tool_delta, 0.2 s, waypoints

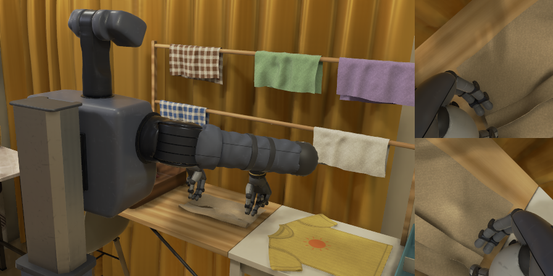R 171 642 1305, -24 88 -41, 45 48 75, 22, tips 15 28 124, 24 65 125, 6 65 126, -10 40 65, -21 39 60. L -31 646 1424, -24 88 -42, -45 -48 -75, 22, tips 15 -28 124, 24 -65 125, 6 -65 125, -10 -40 66, -21 -39 60. Base. Camera 680, 1 28 96, 100 -4 0

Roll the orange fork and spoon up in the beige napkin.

R500501488497500500501t500500500i500500500m500500500r500500500l500500499 L497499488503500500501t500500500i500500500m500500500r500500499l501500499 B500500500
